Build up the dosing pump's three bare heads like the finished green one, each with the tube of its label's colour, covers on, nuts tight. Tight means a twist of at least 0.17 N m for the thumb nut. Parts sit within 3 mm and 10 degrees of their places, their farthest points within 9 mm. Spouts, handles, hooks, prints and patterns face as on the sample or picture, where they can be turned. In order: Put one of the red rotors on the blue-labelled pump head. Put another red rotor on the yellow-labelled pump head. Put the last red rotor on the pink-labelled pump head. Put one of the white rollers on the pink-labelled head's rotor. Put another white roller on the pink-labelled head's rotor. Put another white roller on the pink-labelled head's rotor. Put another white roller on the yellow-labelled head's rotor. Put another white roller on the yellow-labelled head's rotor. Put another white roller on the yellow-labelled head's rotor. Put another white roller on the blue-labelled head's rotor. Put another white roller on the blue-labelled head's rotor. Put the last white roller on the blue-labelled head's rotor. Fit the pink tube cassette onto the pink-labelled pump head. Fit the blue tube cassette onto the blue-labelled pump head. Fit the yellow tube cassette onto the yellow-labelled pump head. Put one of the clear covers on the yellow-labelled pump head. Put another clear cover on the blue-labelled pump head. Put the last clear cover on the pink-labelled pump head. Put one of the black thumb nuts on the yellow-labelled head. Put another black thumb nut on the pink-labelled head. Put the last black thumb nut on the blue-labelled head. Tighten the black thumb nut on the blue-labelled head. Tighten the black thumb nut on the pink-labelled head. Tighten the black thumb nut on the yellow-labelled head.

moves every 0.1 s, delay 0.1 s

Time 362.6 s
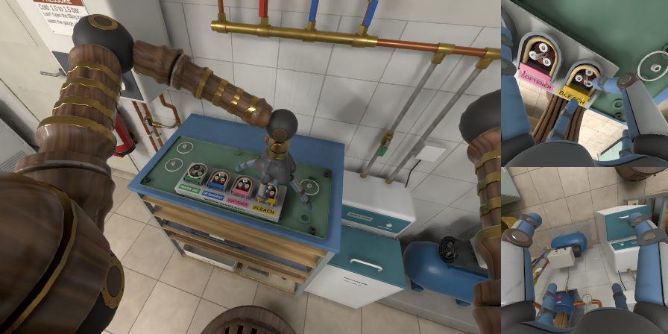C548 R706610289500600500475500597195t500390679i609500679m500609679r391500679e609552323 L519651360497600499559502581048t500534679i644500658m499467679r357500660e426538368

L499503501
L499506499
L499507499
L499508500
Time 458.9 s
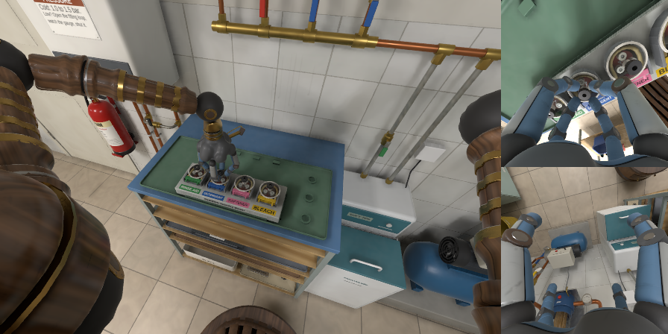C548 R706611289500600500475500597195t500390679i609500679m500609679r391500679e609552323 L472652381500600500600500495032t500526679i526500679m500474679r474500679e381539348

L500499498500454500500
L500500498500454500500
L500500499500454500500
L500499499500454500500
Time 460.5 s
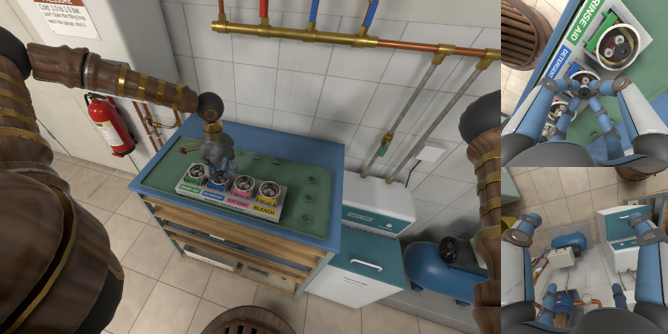C548 R706611289500600500475500597195t500390679i609500679m500609679r391500679e609552323 L472652381500600500407500536032t500526679i526500679m500474679r474500679e384534349

L500499499500492500500
hold
hold
hold
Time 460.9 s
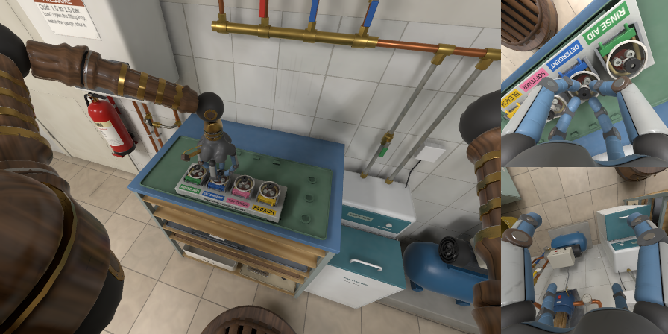C548 R706611289500600500475500597195t500390679i609500679m500609679r391500679e609552323 L472651381499600500401499514032t500526679i526500679m500474679r474500679e385533349

hold
L499500499
L499501499
hold
hold
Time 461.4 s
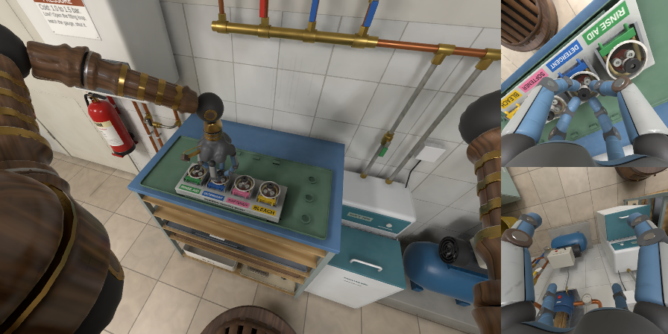C548 R706611289500600500475500597195t500390679i609500679m500609679r391500679e609552323 L472652381499600500401499515032t500526679i526500679m500474679r474500679e385533349

Lt500498500i499500500m500501500
L500499499500505500500t500494500i495500500m500505500r505500500
L500499499500513500500e497507501
L500499499500528500500t500494500i495500500m500506500r505500500e491523501
L499500498500541500500t500498500i494500500m500506500r505500500
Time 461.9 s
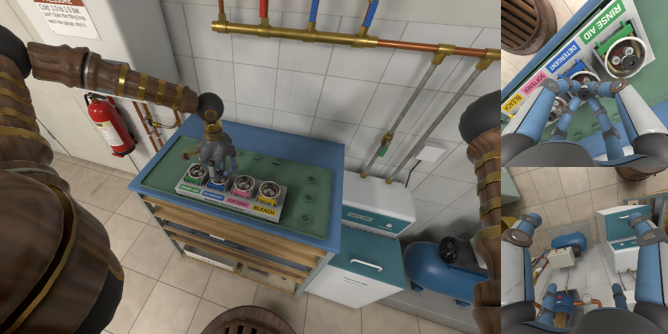C548 R706611289500600500475500597195t500390679i609500679m500609679r391500679e609552323 L472652381500600500403499524024t500521679i523500679m500478679r477500679e384534349

L499500499500547500500t500499499i499500500m500501500r505500500
L500500499500548500500t500493497i493500497m501508496r507500497
L500500499500548500500t500486493i484501490m501518489r516500490
L500500499500548500500t500480489i475501484m501526483r524500484
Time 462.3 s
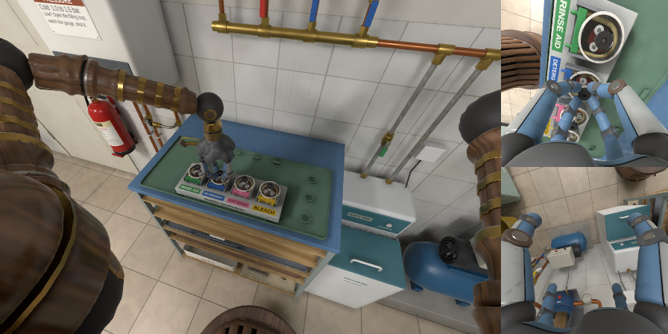C548 R706611289500600500475500597195t500390679i609500679m500609679r391500679e609552323 L472652381500600500438500579021t500520680i521500680m499479680r480500680e382539349

L499500499500548500500t500480488i474501483m501527482r525500483
L499499499500548500500t500481489m501526484r524500485
L499498499500548500500i475499484m499526484
L499498499500548500500i475498485r523502486
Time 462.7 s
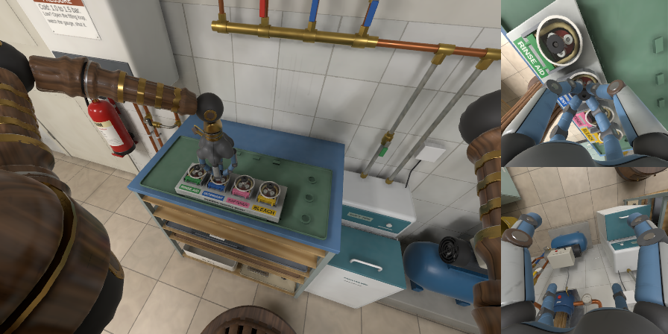C548 R706611289500600500475500597195t500390679i609500679m500609679r391500679e609552323 L472652381500600500506500600017t500518679i519501678m501481678r482499678e381540348

L499498499500547500500
L499498499500547500500
L499499499500548500500
L499499499500548500500
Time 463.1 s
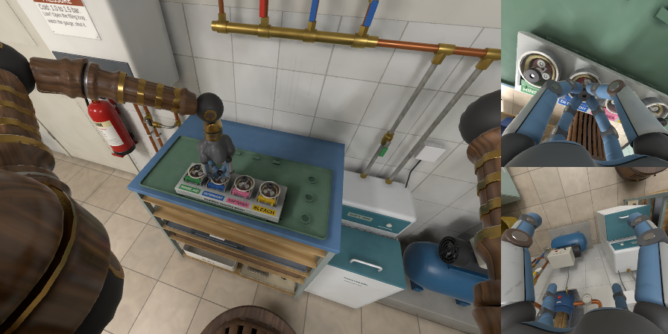C548 R706611289500600500475500597195t500390679i609500679m500609679r391500679e609552323 L472652381500600500571500571017t500518679i519501678m501481678r481499678e381541348

L499498499500548500500m498526484r523503485
L499498499500548500500
L499499499500548500500
L499499499500548500500
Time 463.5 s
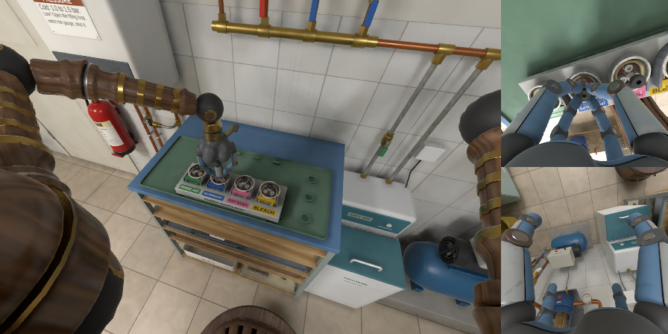C548 R706611289500600500475500597195t500390679i609500679m500609679r391500679e609552323 L472652380500600500600500506017t500518679i519501678m500481678r481499678e380542348

L499498499500548500500
L500499500500548500500i475497484
L500499500500548500500
L499498499500548500500
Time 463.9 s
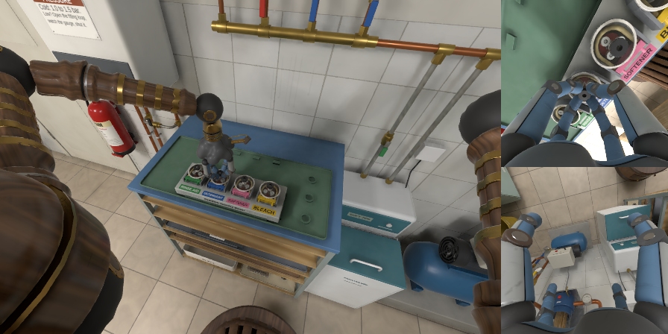C548 R706611289500600500475500597195t500390679i609500679m500609679r391500679e609552323 L472652381500600500578500438017t500518679i519500678m500481678r481499678e380543348

L499499499500548501500
L500499499500548501500
L500498500500548500500
L500498500500548500500
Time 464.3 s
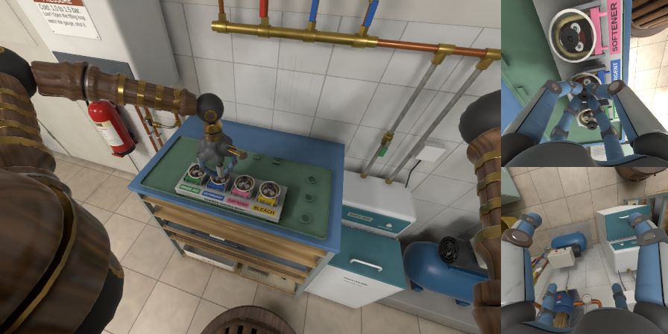C548 R706611289500600500475500597195t500390679i609500679m500609679r391500679e609552323 L472652380499600500517500402018t500518679i519500678m500481678r481500678e380543348

L499499499500548500500
L500499499500548500500
L500498499500548500500
L500498499500543500500
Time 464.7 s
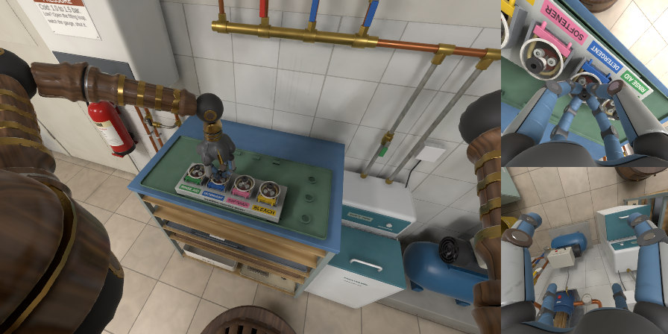C548 R706611289500600500475500597195t500390679i609500679m500609679r391500679e609552323 L472652381500600500448500415018t500518679i519500678m500481678r481500678e380544348

L500499499500525500500
L500498499501508500500
Li476497485m498526484r523503486
L500499499500500500500
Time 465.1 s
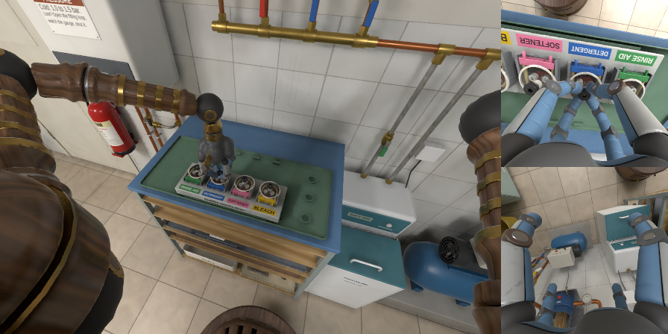C548 R706611289500600500475500597195t500390679i609500679m500609679r391500679e609552323 L472652381500600500418500443018t500518679i519500678m500481678r481500678e380544348

hold
hold
L500498499500497500500t500487493i482498490m499519489r517503490
L500498499500493500500t500496498i495499497m500506497r505501497
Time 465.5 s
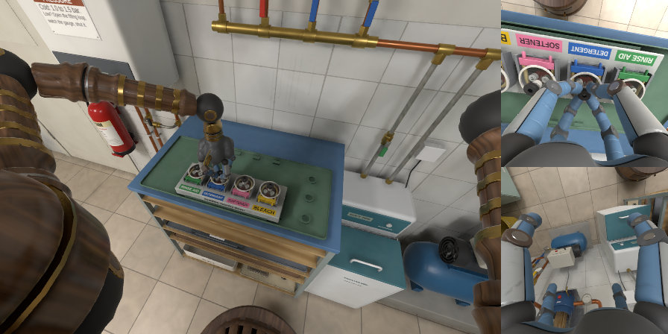C548 R706611289500600500475500597195t500390679i609500679m500609679r391500679e609552323 L472652381500600500418500443018t500518679i519500678m500481678r481500678e380544348

L500499499501485500500t500501500i501500500m500499500r499500500
L500499499501476500500t500501500i501500500m500499500r499500500
L500499499500466500500t500501500i501499500m499498500r499500500
L500499499500458500500t500502499i502499499m499498499r498500499
